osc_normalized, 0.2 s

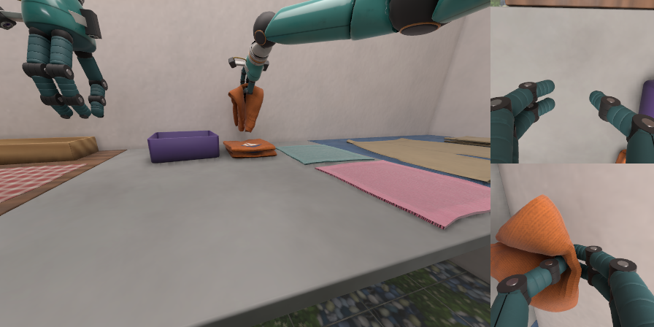R 863 -198 242, 89 1 -45, 45 1 89, 0, tips 0 -11 144, 12 5 147, -12 6 145. L 525 160 155, 0 0 -100, 100 -2 0, 39, tips 0 29 146, 12 -28 146, -12 -28 146. Base. Head -14 17. Camera 185 -23 147, 93 -24 -30, -25 -97 0

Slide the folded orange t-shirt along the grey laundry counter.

[-0.023, -0.050, -0.001, 0.004, -0.001, -0.024, 1.00, 0.000, 0.000, 0.000, 0.000, 0.000, 0.000, 0.000, 0.000, 0.000, 0.000, 0.000, 0.000, 0.000, 0.000, 0.000, 0.37, 0.000, 0.000, 0.000, 0.000, 0.000, 0.000, 0.000, 0.000, 0.000, 0.005, -0.019, 0.019, 0.000, 0.000]
